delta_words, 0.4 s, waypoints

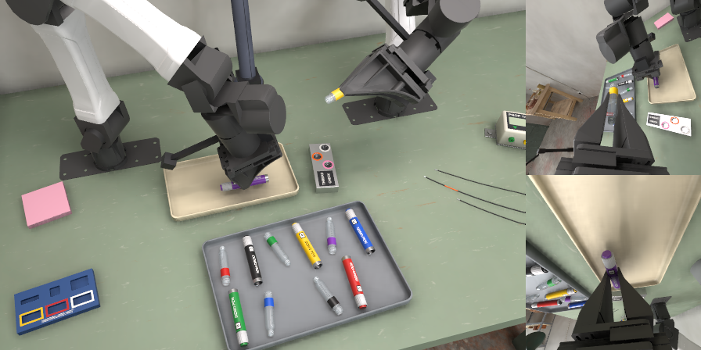R -46 680 526, 35 93 9, -25 1 97, 15. L 120 482 554, -69 36 -62, -18 75 64, 14. Camera 714, -1 78 62, 100 1 0

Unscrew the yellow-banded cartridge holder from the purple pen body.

R right 1 down 15 away 1 tipaway 0 close 10 L right 0 close 10
